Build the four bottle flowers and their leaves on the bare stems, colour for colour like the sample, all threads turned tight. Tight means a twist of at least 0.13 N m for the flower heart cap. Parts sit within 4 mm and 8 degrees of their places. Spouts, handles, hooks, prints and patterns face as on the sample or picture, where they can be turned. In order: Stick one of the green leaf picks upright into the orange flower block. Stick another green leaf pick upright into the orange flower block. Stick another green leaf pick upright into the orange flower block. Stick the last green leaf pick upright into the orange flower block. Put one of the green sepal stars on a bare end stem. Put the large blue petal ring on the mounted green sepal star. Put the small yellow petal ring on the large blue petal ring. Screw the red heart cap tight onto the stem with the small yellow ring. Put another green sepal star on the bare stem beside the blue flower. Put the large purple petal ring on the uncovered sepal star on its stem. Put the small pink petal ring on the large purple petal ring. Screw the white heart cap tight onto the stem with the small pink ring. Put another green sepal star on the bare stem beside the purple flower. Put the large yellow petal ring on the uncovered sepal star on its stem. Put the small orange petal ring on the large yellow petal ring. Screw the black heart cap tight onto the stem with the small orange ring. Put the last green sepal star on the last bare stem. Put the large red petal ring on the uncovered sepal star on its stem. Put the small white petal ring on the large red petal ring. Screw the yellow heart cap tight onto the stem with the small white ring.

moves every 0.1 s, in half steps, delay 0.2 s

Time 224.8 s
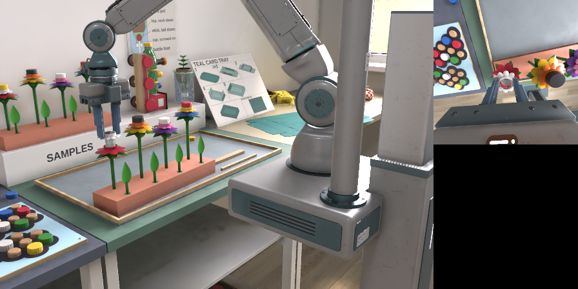C517 R431574509499600500571501570033e509474521

R501506502
R503512501501500497500e493506507
R503516501e491508508
R500518500
R500520500
R500520500
R500514500
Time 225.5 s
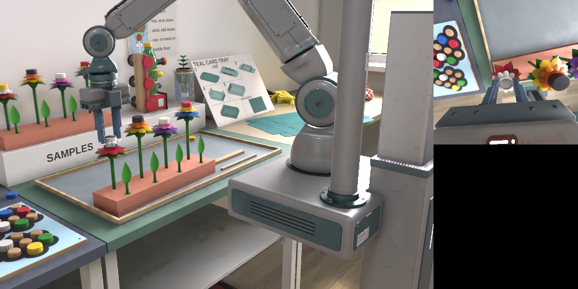C517 R432578509501600500571500570033e506475522

hold
hold
R500502500500500500507
hold
hold
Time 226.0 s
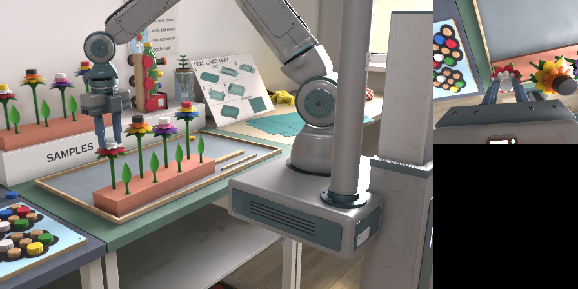C517 R431580509500600500571500570033e506476522

hold
R500490500
R500476500
R498462511500498500500
R492458529500490500500
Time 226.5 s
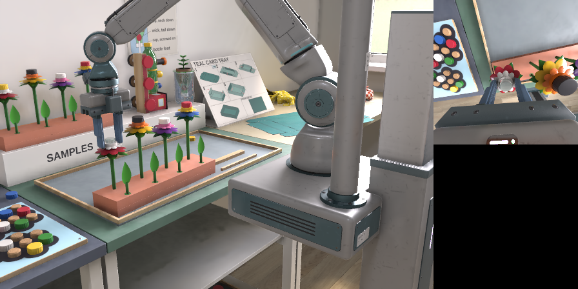C517 R431579509501600500571500570040e507475522

R494466557500482500500
R501480583500474500500
R509492599500470500500
R519502602500468500500
R523508602500468500500
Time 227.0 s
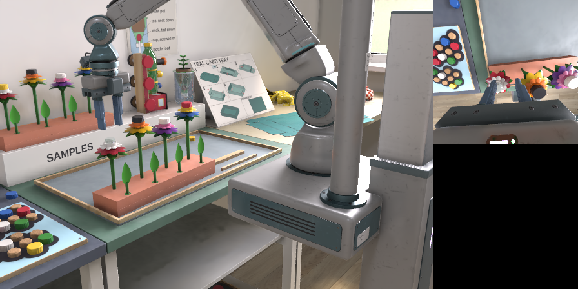C517 R431570524500600500559500581040e511474529

R528512601500468500500
R528516601500470500500e522512555
R529518600500470500500e522516555
R531518599500468500500
R532520596500468500500
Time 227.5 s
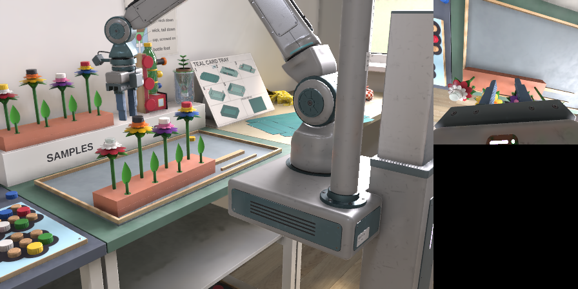C517 R438573552500600500533500594040e517477543

R532522596500468500500
R533524598500468500500
R533524598500468500500
R533526595500470500500
R533526595500470500500
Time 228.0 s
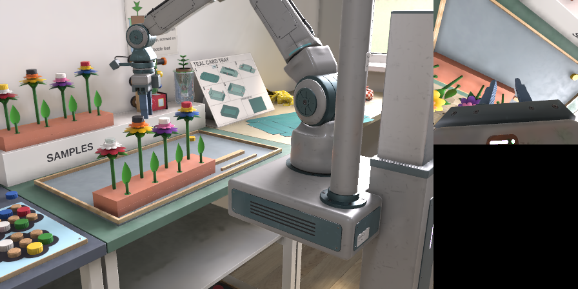C517 R446579579500600500503500600040e522483556

R535526594500468500500
R535528594500468500500
R535530594501468502500e523544554
R534532592501468502500
R537534593500470500500
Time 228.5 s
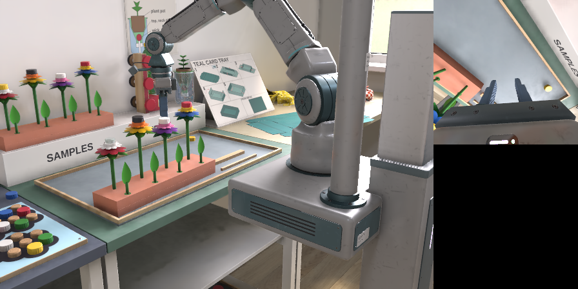C517 R456587605500600500473500596040e528493570

R534536592500470500500
R534536592500468500500
R535538590501468502500
R535544587501468502500
R531550580502470499500
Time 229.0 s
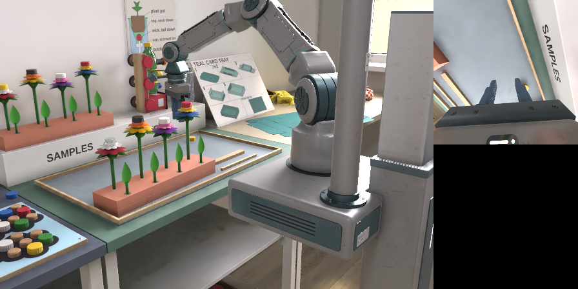C517 R466597633500600500443500582040e532509582

R526556569502472499500
R518554546501478502500
R511544524
R503528508502496499500
R498514501
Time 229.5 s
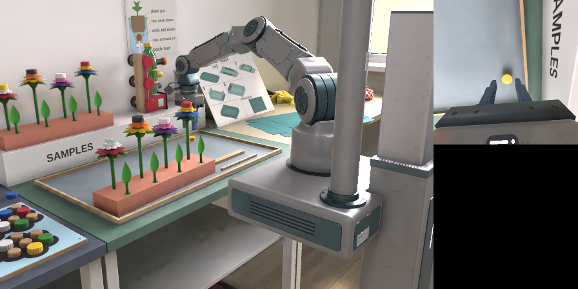C517 R473610649500600500427500569040e532525589

R499506498
hold
R500502500
hold
hold
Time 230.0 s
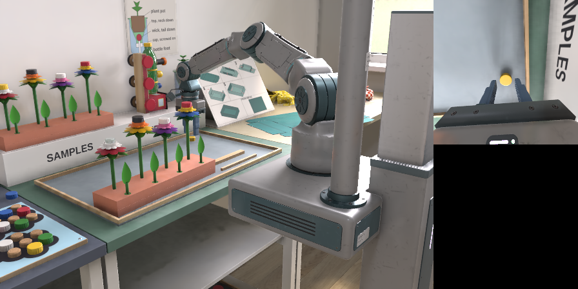C517 R473614649500600500427500568040e531527589

hold
R499518498
R499534498498500501500
R500526500
hold
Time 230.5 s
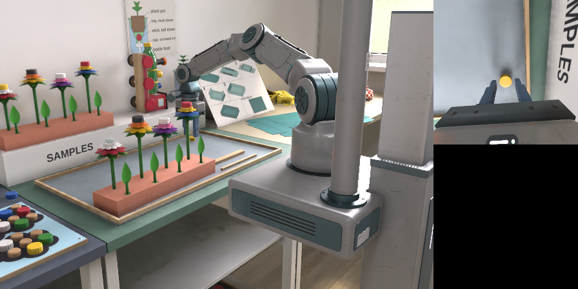C517 R472617649500600500427500568040e531529590

hold
R500500500500500500482
hold
hold
hold
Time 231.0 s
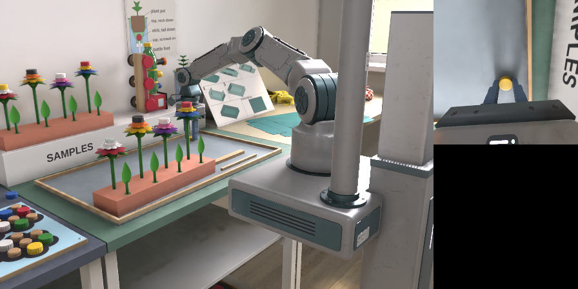C517 R472618649500600500427500568028e531530590

R500498500
R500484500500500500490
R498468497
R495454484500492500500e513468494
R489450469500480500500
R481448448500472500500
R471450430500466500500
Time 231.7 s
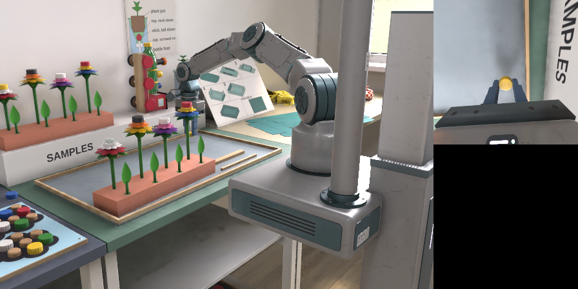C517 R472611647500600500424500565028e533523589

R468452421500464500500
R468456418500464500500
R470462417497464499500
R469464415497464499500
R468466414500464500500e500464478
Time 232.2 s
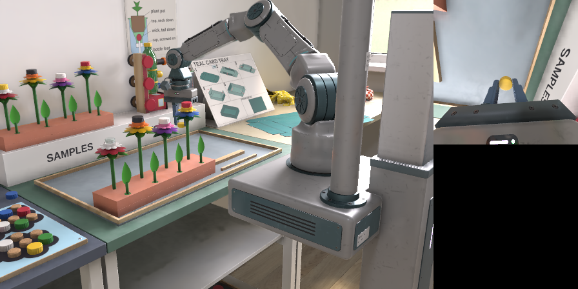C517 R464598627500600501407499537028e534507582

R468466414500464500500
R468468414498464501500
R468470414498464501500
R468470414500464500500
R468470414499464498500
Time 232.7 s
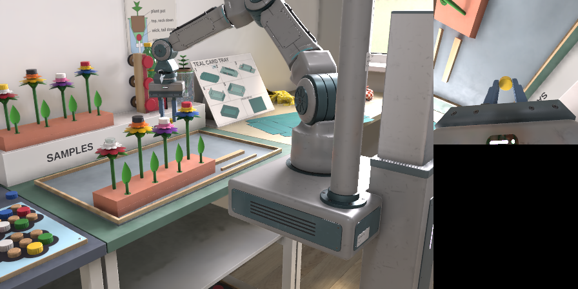C517 R455589603499600500400499503028e533497575

R467472412499464498500
R468472411500464500500
R469472413498464501500e486486483
R469472413498464501500e483490485
R471476411500464500500e478492481
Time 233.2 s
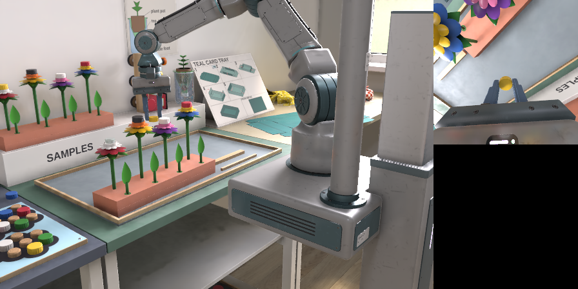C517 R446581579500600500405500469028e528491569

R470476410500464500500
R472476409500464500500
R473476410500464500500
R473478410497464499500
R474480409497464499500
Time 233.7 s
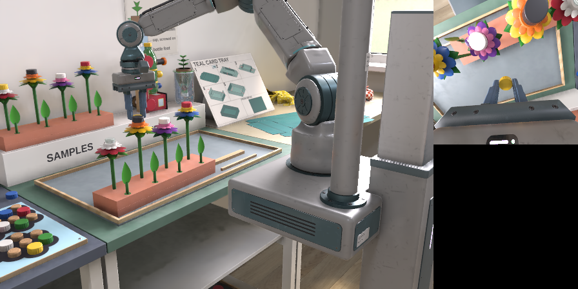C517 R438574554500600500421500438028e521489562

R474482409500464500500
R478482407500464500500
R479484406500466500500
R485488407500466500500
R495496412498466501500e471506481
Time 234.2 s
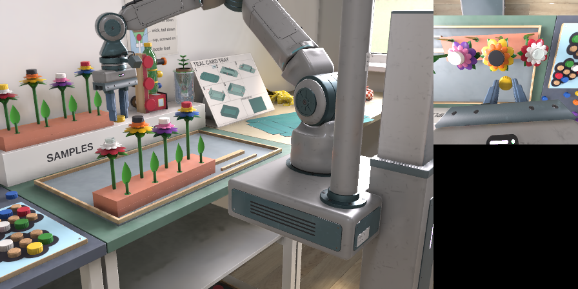C517 R432569528500600500447500415028e512489555

R504506426498470501500e478508488
R507516455498482501500
R505520478500492500500
R503518493
R502514499
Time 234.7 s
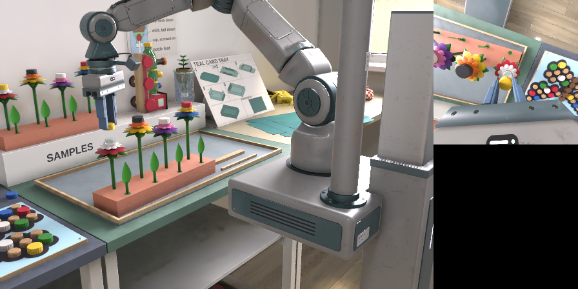C517 R431571509500600500470500405028e506490551

R501508502
hold
hold
R500500500
hold
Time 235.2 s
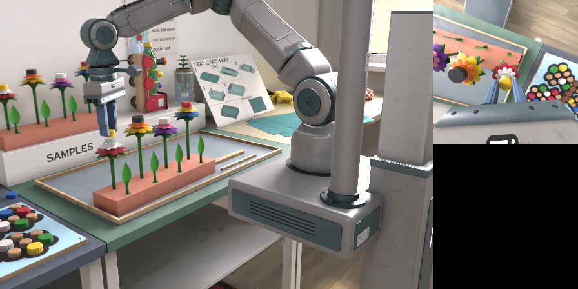C517 R431573509500600500470500405028e506491551

hold
R500506500
R500512500
R500516500
R500514500500504500500
R500510500500528500500
R500504500500558500500
R500504500500586500500
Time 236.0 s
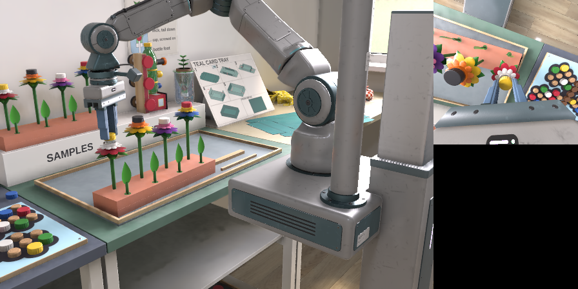C517 R431576509500600500462500408028e505491551

R500504500500602500500e504474469
R500504500502608499500
R500504500502608499500
R500504500503608501500
R500504500502610499500e503480465
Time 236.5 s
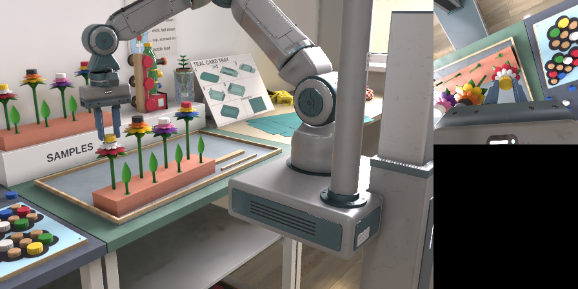C517 R431576509500600499403500474028e506484542

R500504500502610499500
R500504500502610499500
R500504500502610499500
R500504500502608499500
R500504500502608499500
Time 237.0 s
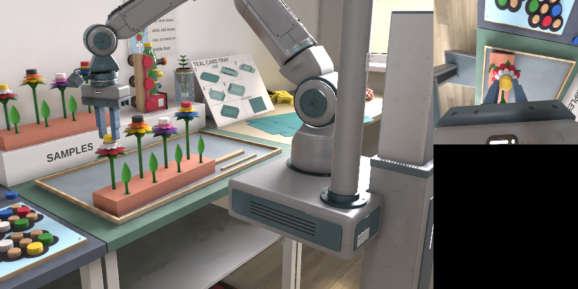C517 R431576509500600500421500562028e507478532

R500504500500610500500
R500504500503610501500e500490471
R500504500503610501500
R500504500502610499500
R500504500502608499500
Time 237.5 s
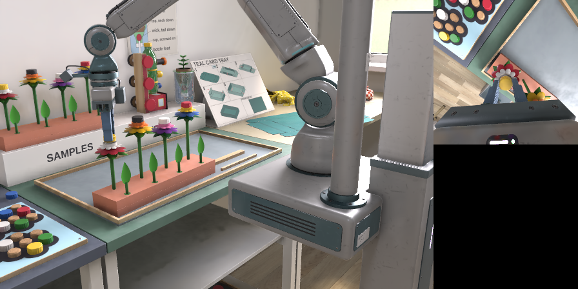C517 R431576509500600500512500599028e508475523

R500504500502608499500
R500504500502610499500
R501504502502610499500
R501504502502610499500
R501504502503610498500
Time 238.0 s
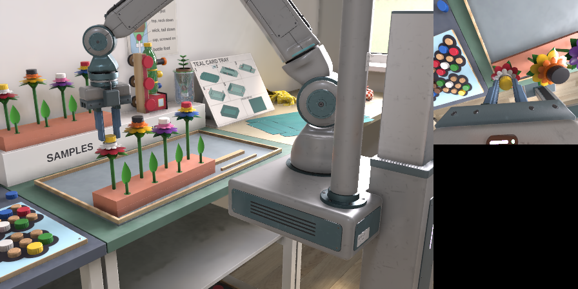C517 R431576509500600499595501532028e508473515

R500504500503608498500
R500504500502608499500
R502504499502610499500e497500481
R502504499502610499500
R500504500500606500500
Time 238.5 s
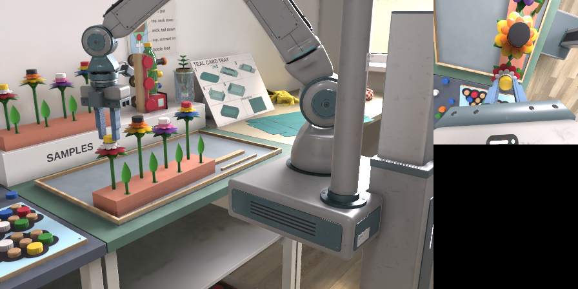C517 R431576509500600500577500436028e507472508

R500504500500594500500
R500504500502576499500
R502504499502544499500
hold
hold
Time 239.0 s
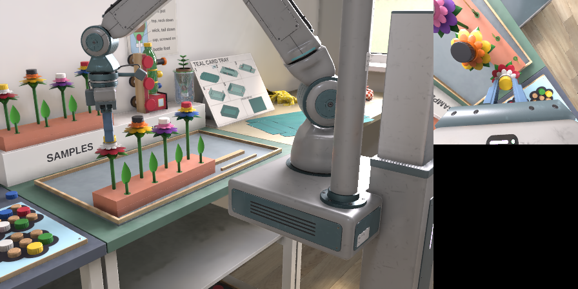C517 R431576509500600500514500401028e507473503

R500500500500500500510
R500496500500494500508
R502496499500470500500
R503498501500442500500
R501500502500416500500
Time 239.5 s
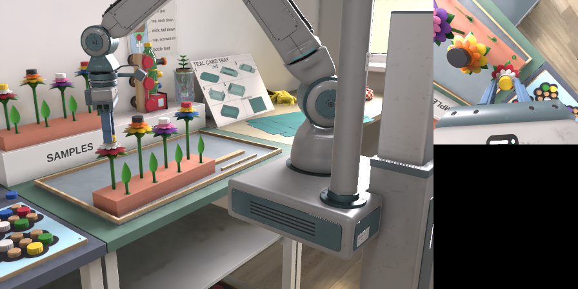C517 R431576509500600500516500401036e507472503

R500500500499402498500
R500500500499396498500
R500500500500394500500
R500500500498396501500
R500500500498396501500
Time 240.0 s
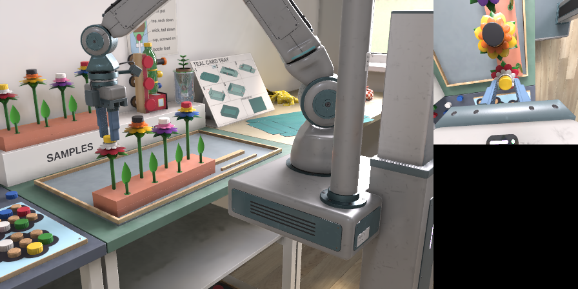C517 R431576509500600500585500447036e507472509

R501500502500396500500
R501500502499394498500
R500500500499394498500e499506534
R498500501498396501500
R500500500498396501500
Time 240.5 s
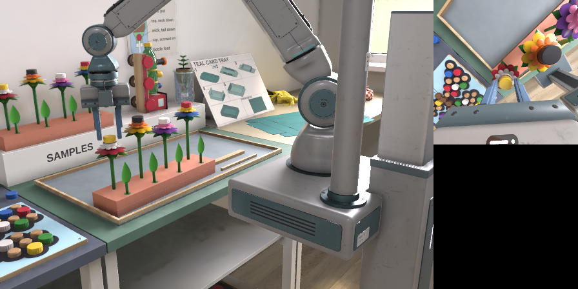C517 R432576509500600500591500542036e507473516

R502500499500396500500
R500500500500394500500
R501500502499394498500
R501500502499396498500
R500500500500396500500
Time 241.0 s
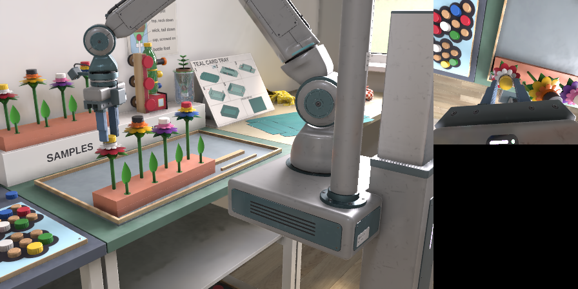C517 R431576509500600500514500599036e508475524

R500498500498396501500e500514536
R500500500499394498500
R499500503500394500500
R499500498498396501500
R502500499500396500500
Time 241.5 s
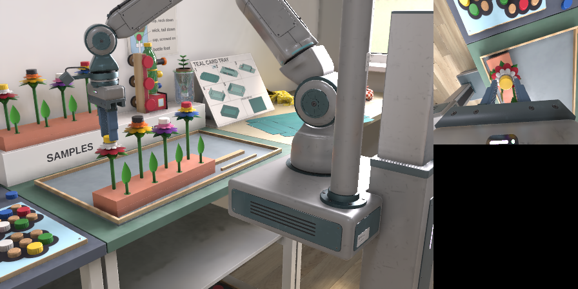C517 R431576510500600500424500565036e507479533

R501500502500396500500e495522539
R500500500499394498500
R500500500499394498500
R500500500498396501500
R500500500498398501500
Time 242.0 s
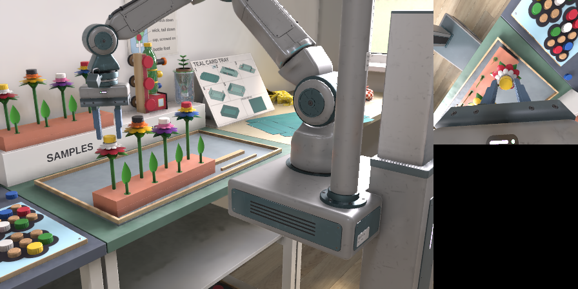C517 R432576509500600500404500472036e506485543

R501500502500410500500
R500500500500428500500
R499500498500458500500e496518517
R500500500
R500500500500498500500
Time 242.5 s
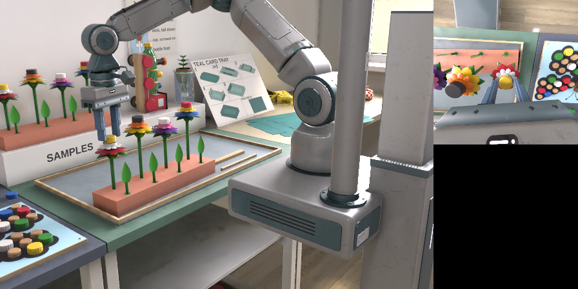C517 R431576509500600500454500411036e505490550

R502500499500500500485
hold
hold
hold
hold
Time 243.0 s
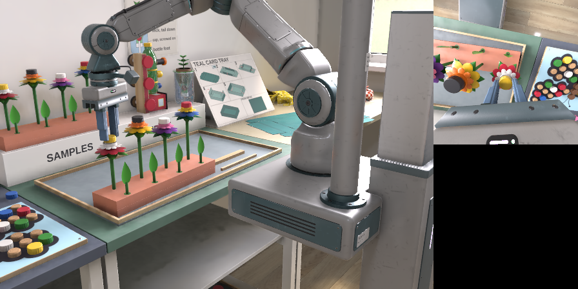C517 R432576509500600500456500410028e505490550

R500500500500500500491
hold
hold
R500500500500530500500
R500500500500562500500
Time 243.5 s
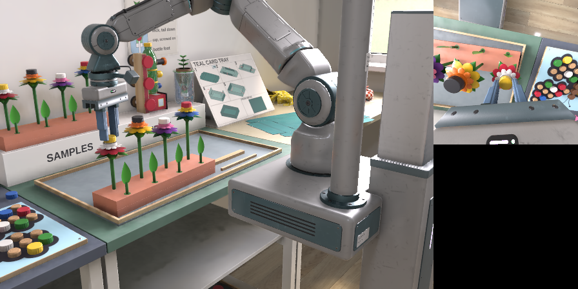C517 R431576509500600500456500410028e505490550

R500500500500584500500
R500500500500596500500
R500502500500600500500
R500502500502600499500
R500502500502600499500e502480470
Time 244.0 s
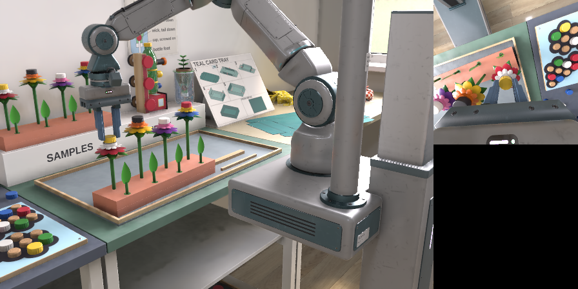C517 R431576509500600500409500458028e507484542

R500502500502600499500
R500502500500600500500
R500502500503602501500
R500502500502602499500
R500502500500600500500
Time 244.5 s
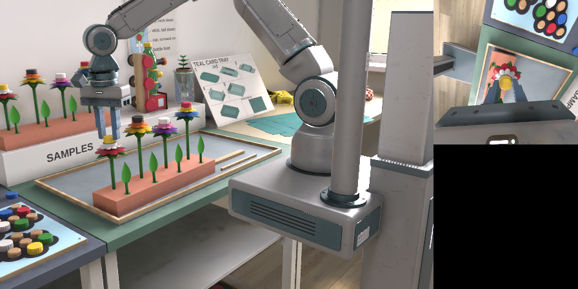C517 R431576509500600500413500549028e507479533

R500502500501600502500
R500502500502600499500
R500502500502600499500e500492474
R500502500503602501500
R500502500503602501500
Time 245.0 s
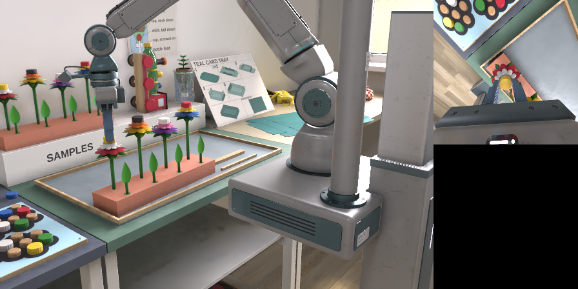C517 R431576509500600499500501600028e507475525

R500502500502600499500
R500502500502600499500
R500502500502600499500
R500502500502600499500
R500502500502602499500
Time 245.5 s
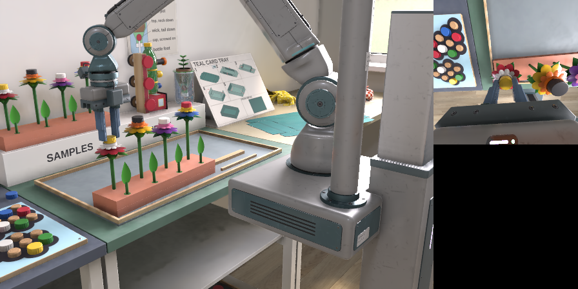C517 R431576509500600499576501565028e508473517

R500502500502602499500
R500502500502600499500e497500481
R500502500502600499500
R500502500501600497500
R500502500501600497500
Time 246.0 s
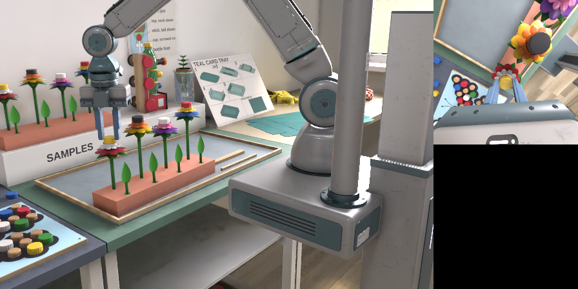C517 R431576509499600500597501476028e507472510

R500502500502598499500
R500502500500588500500
R500502500500572500500
R500502500500552500500
R501500502500536500500
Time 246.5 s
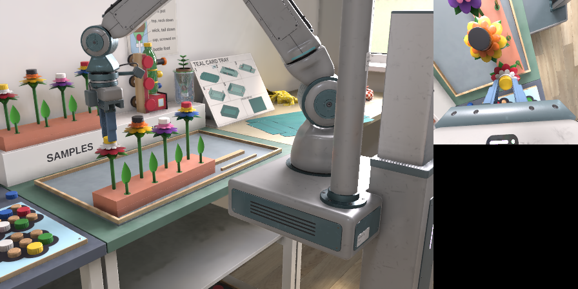C517 R431576509500600500539500408029e507473504

R502500499500522500500
R500500500500512500500
hold
hold
R500500500500502500517
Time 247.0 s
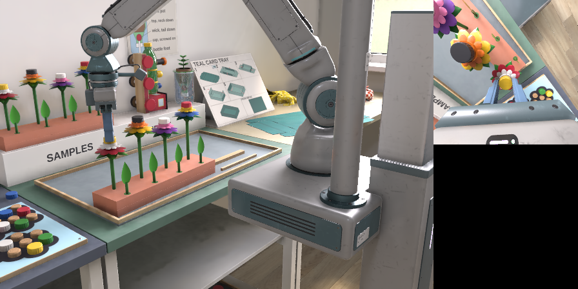C517 R431576509500600500522500402029e507473503

hold
hold
hold
hold
R502488499
